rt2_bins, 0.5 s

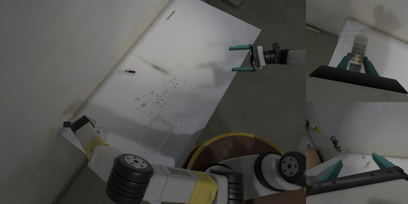R 647 -108 265, 19 98 -7, 98 -18 8, 110. L 452 714 102, 16 22 -96, 81 -58 0, 47. Camera 213 405 1071, 33 -7 -94, -19 -98 0

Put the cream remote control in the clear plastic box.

0 128 128 128 128 128 128 0 127 125 102 128 128 130 169
